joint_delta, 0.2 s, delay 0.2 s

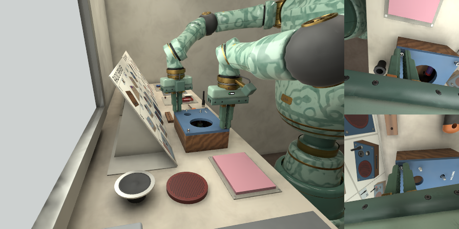R joints 93 20 -108 81 114 -83 158, 516 -94 883, -1 1 -100, -95 -30 1, 8. L joints 78 26 -93 114 101 -104 -143, 375 66 882, 1 -1 -100, 100 10 1, 7. Torso joints 337. Base. Camera 557 628 1145, -3 -93 -37, -100 4 -3

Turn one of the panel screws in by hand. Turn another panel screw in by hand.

R502499496501500501523492 L489500512498504485292493 B500500500
